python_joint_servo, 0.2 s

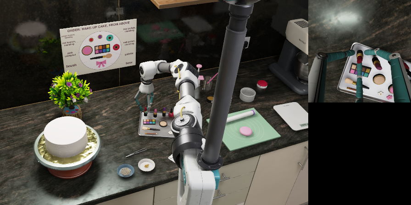R joints 67 100 -115 45 -49 61 -54, 147 -873 975, 0 0 -100, -97 23 0, 29, tips 0 -21 199, 18 10 199, -18 10 199. Torso joints 533. Base. Camera 244 844 2395, -7 -78 -62, -100 5 5
arm.servo_j([1.165, 1.744, -2.014, 0.786, -0.855, 1.066, -0.934])
arm.gripper.move(0.029)
arm.move_thumb(0.000, -0.021, 0.199)
arm.move_index(0.018, 0.010, 0.199)
arm.move_middle(-0.018, 0.010, 0.199)
torso.move(0.533)
base.move(0.000, 0.000, 0.000)

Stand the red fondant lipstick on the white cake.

arm.servo_j([1.165, 1.744, -2.015, 0.786, -0.854, 1.066, -0.935])
arm.gripper.move(0.023)
arm.move_thumb(0.000, -0.015, 0.199)
arm.move_index(0.013, 0.008, 0.199)
arm.move_middle(-0.013, 0.008, 0.199)
